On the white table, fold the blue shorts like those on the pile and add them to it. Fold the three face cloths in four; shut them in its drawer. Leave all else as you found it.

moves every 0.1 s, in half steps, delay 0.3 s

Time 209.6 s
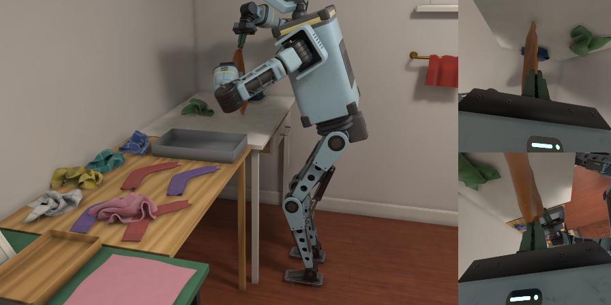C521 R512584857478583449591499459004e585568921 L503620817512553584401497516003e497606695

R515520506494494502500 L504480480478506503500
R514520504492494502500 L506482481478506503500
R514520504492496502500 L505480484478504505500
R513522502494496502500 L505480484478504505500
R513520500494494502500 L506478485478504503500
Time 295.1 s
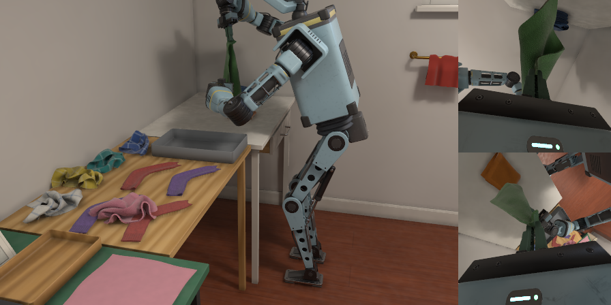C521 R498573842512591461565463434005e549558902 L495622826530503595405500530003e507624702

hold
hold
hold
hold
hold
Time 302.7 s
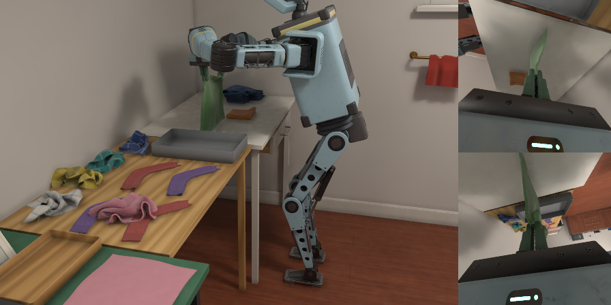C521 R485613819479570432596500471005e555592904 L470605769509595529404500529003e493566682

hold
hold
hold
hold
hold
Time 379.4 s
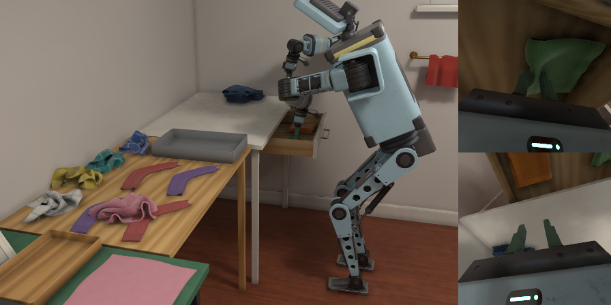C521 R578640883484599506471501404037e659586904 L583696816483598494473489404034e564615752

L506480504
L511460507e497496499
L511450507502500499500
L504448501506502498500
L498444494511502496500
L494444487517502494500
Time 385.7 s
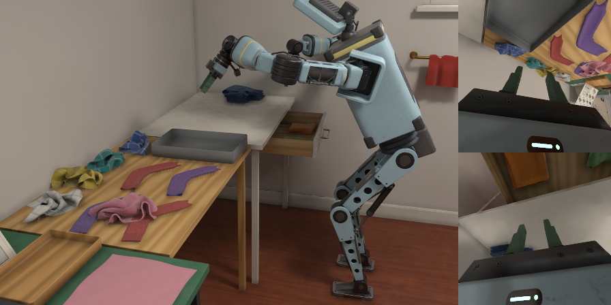C521 R576640879484599505471501404037e658586901 L469604713439579489518500402048e550574659

B502515500
B501516500
B501518500
B501519500
B501521500
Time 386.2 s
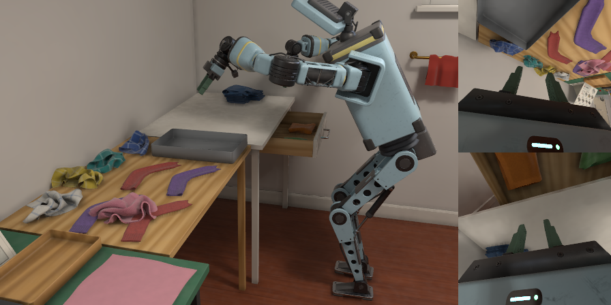C521 R573640872484599505471501404037e655586893 L466604706439579489518500402048e547574651

B502522500
B502523500
B502524501
B502526501
B502527500
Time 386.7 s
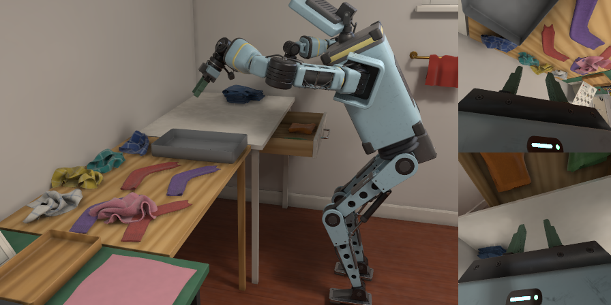C521 R569640861484599506471501404037e651586882 L462604695439579489518500402048e543574640

B502528500
B502529500
B502530500
B502531500
B502532500
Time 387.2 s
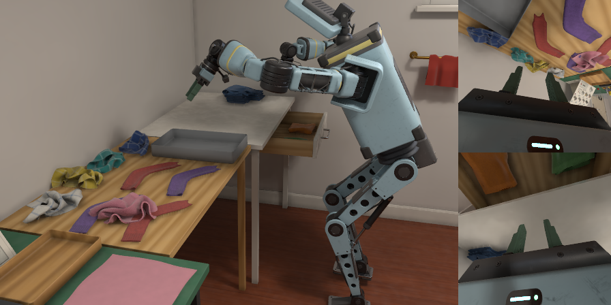C521 R563640847484599505471501404037e645586868 L457604680439579489518500402048e537574626

B502533500
B502534500
B502535500
B503536500
B503536501
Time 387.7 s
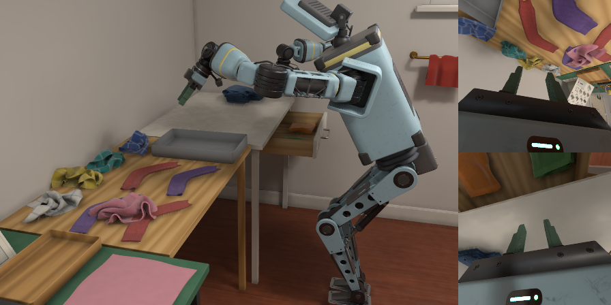C521 R557640830484599505471501404037e639586851 L451604663439579489518500402048e531574609

B502537501
B502538500
B503538500
B503538500
B503539500
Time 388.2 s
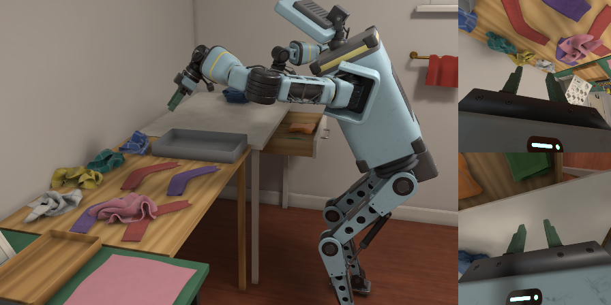C521 R550640811484599505471501404037e632586832 L444604644439579489518500402048e524574590

B503540500
B502540500
B502540500
B503540501
B503540501
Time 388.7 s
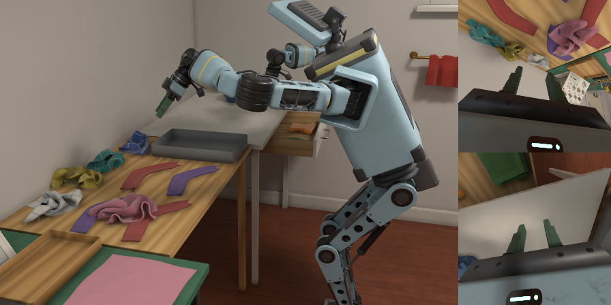C521 R542640790484599505471501404037e624586812 L436604624440579489518500402048e516574570

B503540500
B503541500
B503541500
B503540500
B503540500
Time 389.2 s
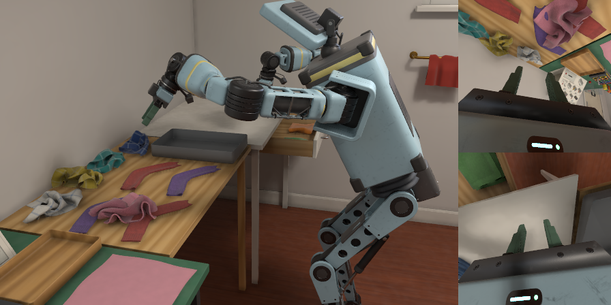C521 R534640769484599505471501404037e616586791 L428604602439579489518500402048e509574549

B502540500
B502540500
B503540501
B503539501
B503539500
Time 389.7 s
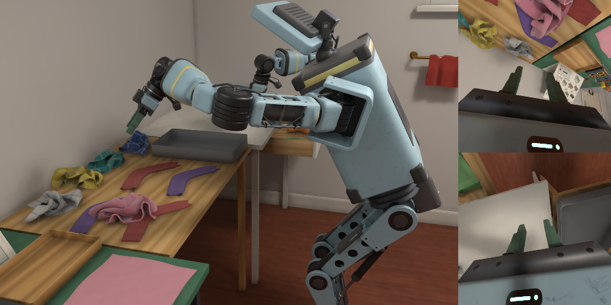C521 R526640748484599505471501404037e608586770 L420604581439579489518500402048e501574528

B503538500
B502538500
B502537500
B503537500
B503536500
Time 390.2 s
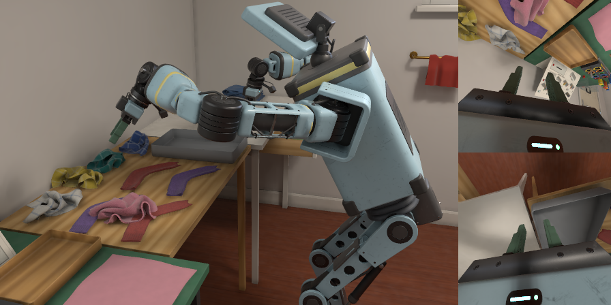C521 R518640728484599505471501404037e600586750 L413604561440579489519500402048e493574507

B502535500
B502534500
B502533501
B502532501
B502532500
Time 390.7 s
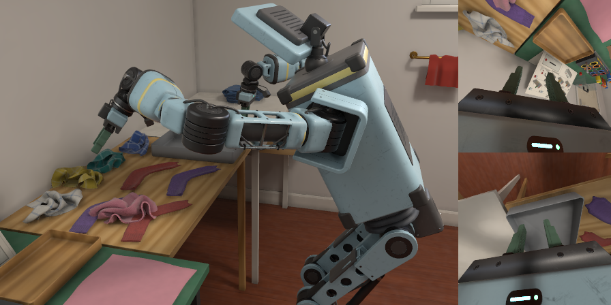C521 R511639709484599505471501404037e593586731 L406604542440579489519500402048e486574489

B502531500
B502529500
B502528500
B502527500
B502526500
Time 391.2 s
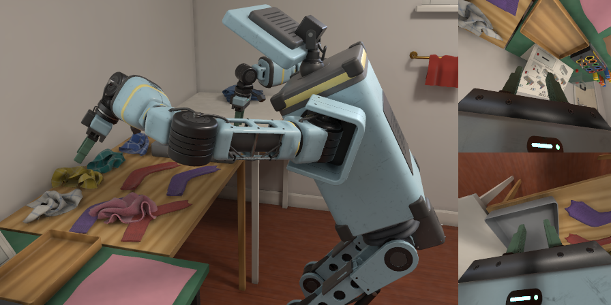C521 R505639693484599505472501404037e587586715 L400604526440579489519500402048e481574472

B502525500
B502524500
B502523500
B501521500
B501519500
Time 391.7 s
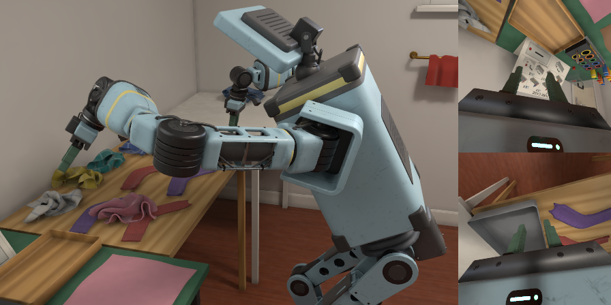C521 R500639680484599505472501404037e582586702 L395604512440579489519500402048e475574459

B501518500
B501517500
B501516500
B501514501
B501513501
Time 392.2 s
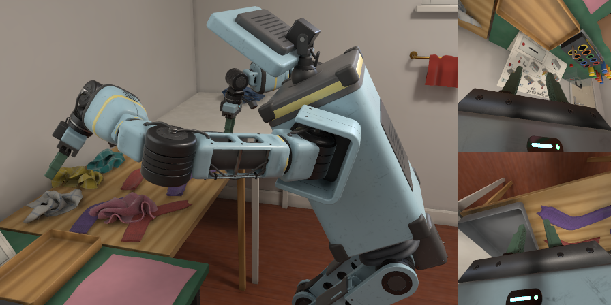C521 R496640670484599505472501404037e578586692 L391604503440579488519500402048e472574449

B501511500
B501510499
B501508500
B500506500
B500505500
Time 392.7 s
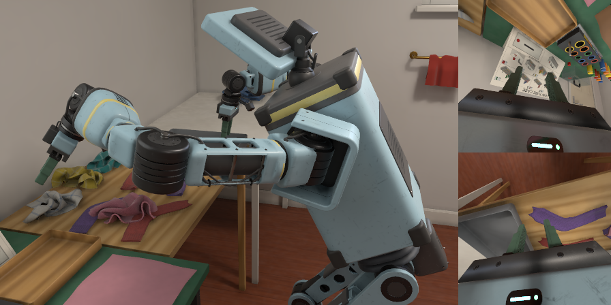C521 R494639663484599505472501404037e576586685 L388604496440579488519500402048e469574442

B500504500
hold
hold
hold
hold
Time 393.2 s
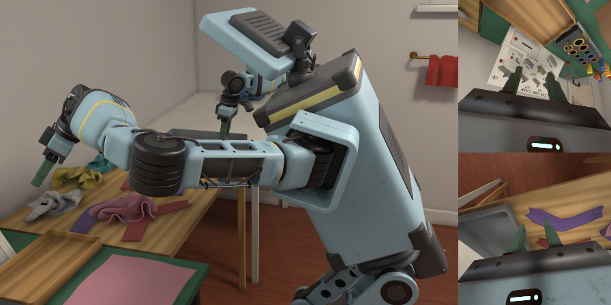C521 R493639661484599505472501404037e575586683 L388604493440579488519500402048e469574440

hold
R489496474501498502500
R478494451501496502500
R471494436501496502500
R466494429501494504500
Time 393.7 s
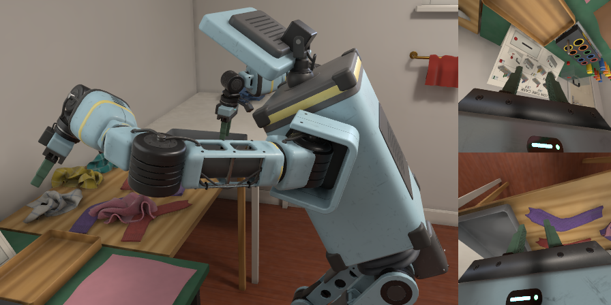C521 R492639659483598505472501404037e574586683 L388604494440579488519500402048e469574440

R461494424501494504500
R458494421499494504500e427484484
R454496418499492504500
R451496415499492504500
R449498414501492504500
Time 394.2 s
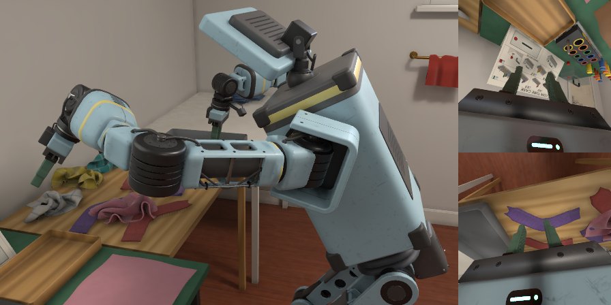C521 R482638639480598505477500403037e557584680 L388604494440579488519500402048e469574440

R447498414502492506500
R445500415500492506500e418494455
R443500415500492506500e423488451
R440502419501492508500
R437504422501492508500
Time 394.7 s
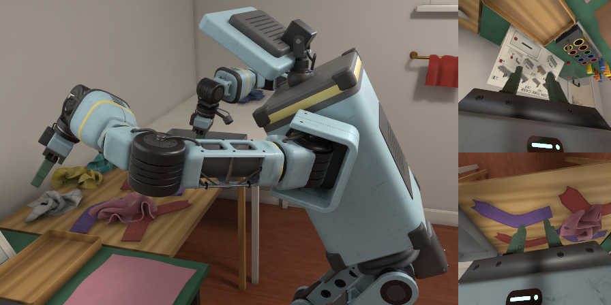C521 R468637615476597504485500401037e533582670 L388604494440579488519500402048e469575440

R439508427500492506500
R438508432500492506500
R442508437500492506500e450500443
R443508443500492506500
R448508450500494506500
